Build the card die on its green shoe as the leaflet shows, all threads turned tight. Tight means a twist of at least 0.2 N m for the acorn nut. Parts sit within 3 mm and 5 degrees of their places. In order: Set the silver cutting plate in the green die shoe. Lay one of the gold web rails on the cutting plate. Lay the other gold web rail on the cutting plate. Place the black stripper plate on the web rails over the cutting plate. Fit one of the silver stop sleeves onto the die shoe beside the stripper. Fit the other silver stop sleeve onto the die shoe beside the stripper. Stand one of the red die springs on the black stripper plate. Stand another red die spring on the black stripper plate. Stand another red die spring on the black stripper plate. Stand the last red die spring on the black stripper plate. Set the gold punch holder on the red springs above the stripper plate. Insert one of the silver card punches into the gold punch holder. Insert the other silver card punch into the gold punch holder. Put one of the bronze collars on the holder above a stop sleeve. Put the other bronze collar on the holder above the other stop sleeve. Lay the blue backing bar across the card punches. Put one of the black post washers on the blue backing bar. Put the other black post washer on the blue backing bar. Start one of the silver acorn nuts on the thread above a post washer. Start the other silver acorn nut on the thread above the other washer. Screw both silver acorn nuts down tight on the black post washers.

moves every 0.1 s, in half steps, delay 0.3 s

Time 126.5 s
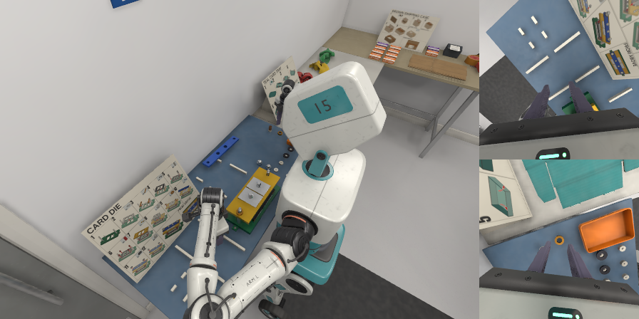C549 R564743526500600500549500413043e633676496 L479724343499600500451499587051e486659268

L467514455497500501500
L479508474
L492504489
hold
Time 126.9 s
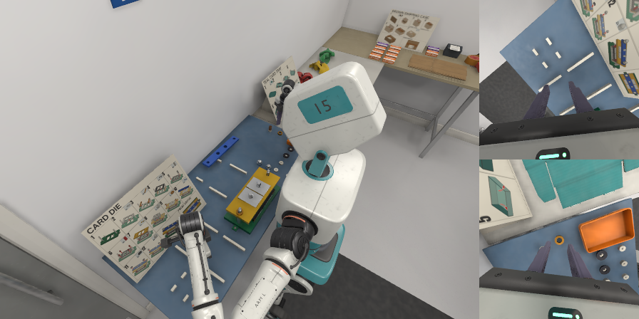C549 R564743526500600500549500413043e633676496 L468729327500600501451499587051e495675258

hold
R502518501
R504538502
R505548503500502500500
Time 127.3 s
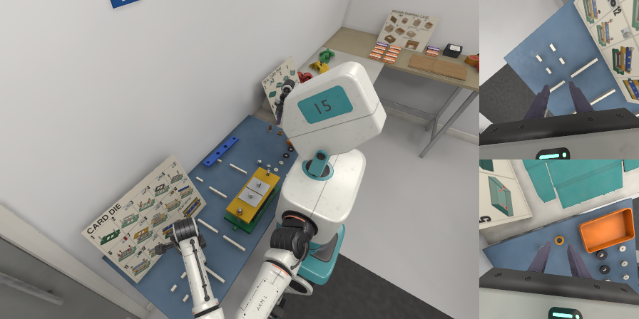C549 R564743527500600500549500413043e633676496 L465730323500600500451500587051e496677257

R504550502
R502542501
R502530501502500501500
R500516500
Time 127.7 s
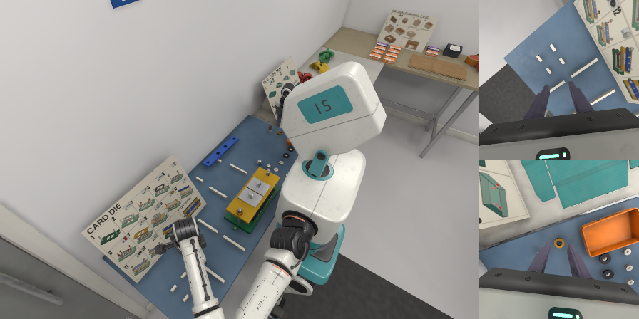C549 R565750527500600500549500413043e633677496 L465730323500600500451500587051e496677257

hold
R501500498
hold
R500500500500500500460
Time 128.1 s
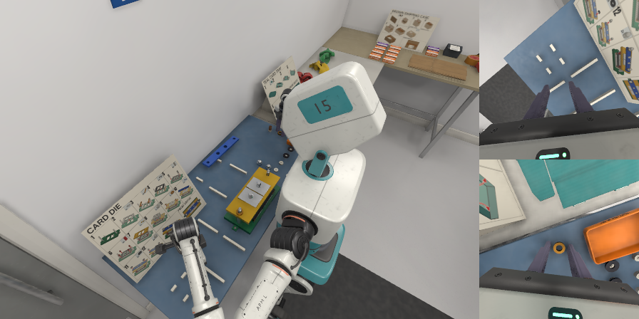C549 R565756527500600500549500413043e633677496 L465730323500600500451500587051e496677257

R500500500500500500460
R500500500500500500460
R500500500500500500460
hold
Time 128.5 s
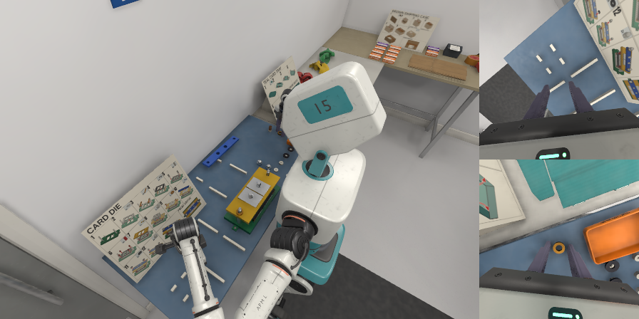C549 R565757527500600500549500413043e633677496 L465730323500600500451500587051e496677257

hold
R500496500
R500476500
R498452495
R492432471
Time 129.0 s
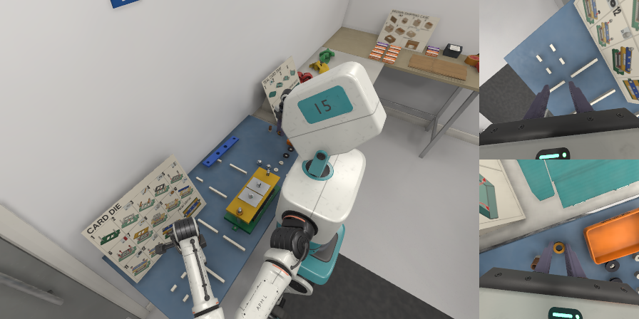C549 R565757527500600500549500413028e633677496 L465730323500600500451500587051e496677257

R484424443
R474438413
R470458394
R467468386
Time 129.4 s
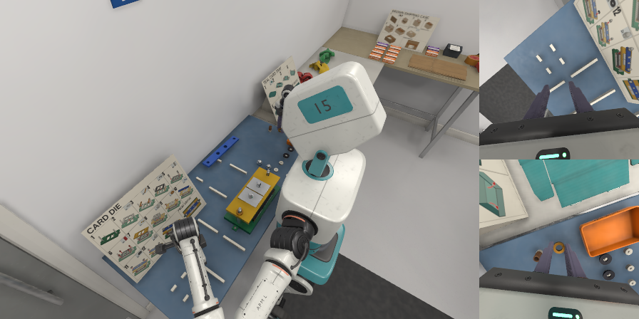C549 R564747524500600501549501413028e634677495 L465730323500600500451500587051e496677257

R466470383
R466470383e462474513
R466470383e453460514
R466470383
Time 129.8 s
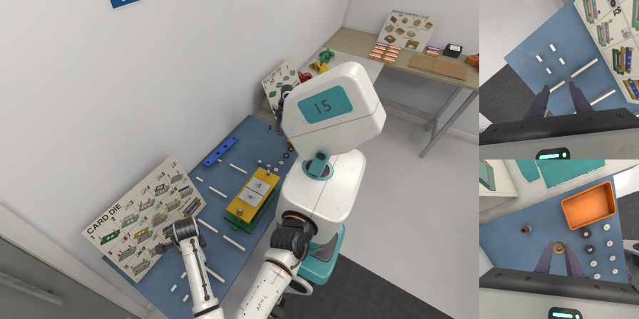C549 R558736503500600501549501413028e633676496 L465730323500600500451500587051e496677257

R467470381
R466470380
R465470382
R465470382e396432489
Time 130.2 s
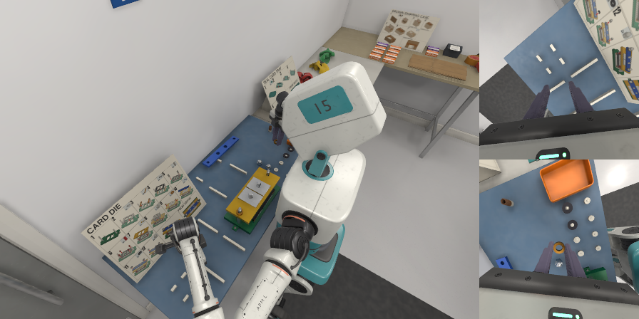C549 R551729478500600502549502413028e623668499 L465730323500600500451500587051e496677257

R466470380496498500500e392428475
R466476383e392436466
R468486393e397448460
R476504421e423468466
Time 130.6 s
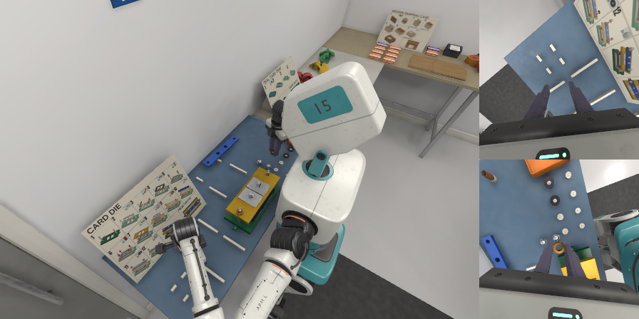C549 R545724455500600502549501413028e602655499 L465730323500600499451500587051e496677257

R485516450
R492514476
R496506494
hold
